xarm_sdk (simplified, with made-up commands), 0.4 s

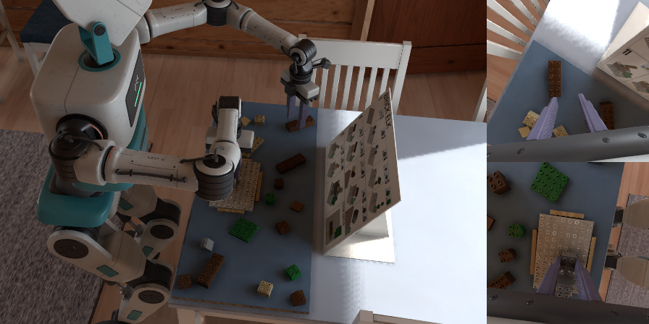R 377 15 57, 0 0 -100, -99 11 0, 30. L 578 231 85, 0 0 -100, 58 -82 0, 45. Base. Camera 438 -1028 1224, -1 68 -73, 100 3 1
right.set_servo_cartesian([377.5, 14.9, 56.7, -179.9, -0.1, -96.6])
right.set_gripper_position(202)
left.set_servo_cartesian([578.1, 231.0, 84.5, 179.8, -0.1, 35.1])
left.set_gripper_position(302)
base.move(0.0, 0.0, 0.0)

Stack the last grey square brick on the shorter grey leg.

right.set_servo_cartesian([377.4, 14.8, 56.0, -179.9, -0.1, -96.6])
right.set_gripper_position(302)
left.set_servo_cartesian([578.2, 231.0, 85.1, 179.8, -0.1, 35.1])
